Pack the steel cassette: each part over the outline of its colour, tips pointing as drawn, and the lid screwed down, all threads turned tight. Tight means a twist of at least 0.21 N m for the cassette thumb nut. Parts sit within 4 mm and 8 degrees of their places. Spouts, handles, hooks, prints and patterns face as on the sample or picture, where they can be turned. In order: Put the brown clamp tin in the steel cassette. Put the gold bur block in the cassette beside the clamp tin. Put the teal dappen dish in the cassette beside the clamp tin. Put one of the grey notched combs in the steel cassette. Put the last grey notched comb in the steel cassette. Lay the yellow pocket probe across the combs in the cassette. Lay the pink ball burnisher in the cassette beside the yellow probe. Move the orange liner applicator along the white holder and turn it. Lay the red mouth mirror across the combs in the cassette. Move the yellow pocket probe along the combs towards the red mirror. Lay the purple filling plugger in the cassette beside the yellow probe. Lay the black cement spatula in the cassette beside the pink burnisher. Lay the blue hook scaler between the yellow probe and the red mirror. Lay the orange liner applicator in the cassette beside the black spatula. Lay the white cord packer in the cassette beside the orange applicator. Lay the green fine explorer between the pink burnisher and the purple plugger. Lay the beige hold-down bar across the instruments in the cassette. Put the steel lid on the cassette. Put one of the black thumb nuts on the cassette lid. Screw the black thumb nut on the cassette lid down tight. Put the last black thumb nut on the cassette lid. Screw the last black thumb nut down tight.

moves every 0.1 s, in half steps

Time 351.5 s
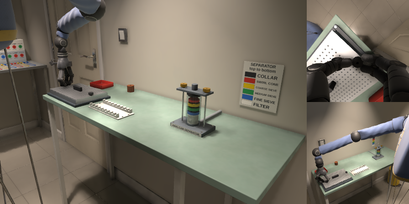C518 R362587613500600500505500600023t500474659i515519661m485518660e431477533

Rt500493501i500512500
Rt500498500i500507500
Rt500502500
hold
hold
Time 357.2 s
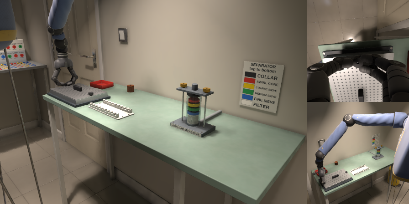C518 R362587613500600500582500557015t500478658i515516660m485514660e414429543

R498498500500568500500e544572495
R500498500500592500500t500510496i500491496m500491496
R498498498500604498500t500511494i500490495m500490495
R498498498498606498500t500513494i500489495m500489495
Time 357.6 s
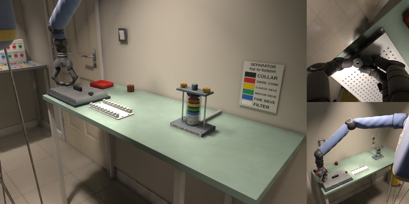C518 R362587612500600500600500494014t500478658i515515660m485513660e423441542

R498498498498606500500
R498498500500606500500t500512494
R500498500500600498500m500489494
R500498498498592498500e499536492
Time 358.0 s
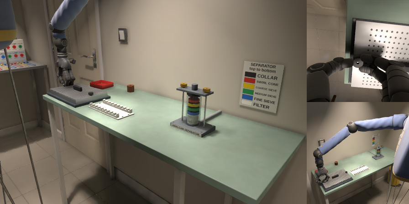C518 R362587612499600500569500427014t500478658i515515660m485513660e428451540

R500498500498590498500
R500498500500594498500e499532492
R500498498500602500500
R500498498500606500500
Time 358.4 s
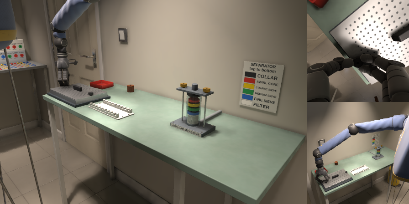C518 R362587613499600500503500400014t500478658i515515660m485513660e430457539

R502498498500606500500
R502498498500604498500
R502496498498604498500
R500496498500606500500
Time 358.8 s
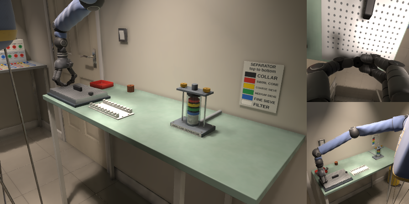C518 R362587613500600500432500427014t500478658i515515660m485513660e431465536

R500498498500606500500e495530492
R500498498500606500500
R500496498500606500500
R500496498500604500500
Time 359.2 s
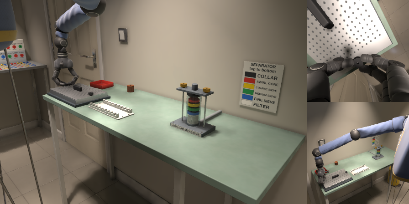C518 R362587613499600500401499487014t500478658i515515660m485513660e432472534

R500498496500598500500e489520495
R500496496500582500500e488494505
R498496496500560500500e487476511
R498496496500530500500
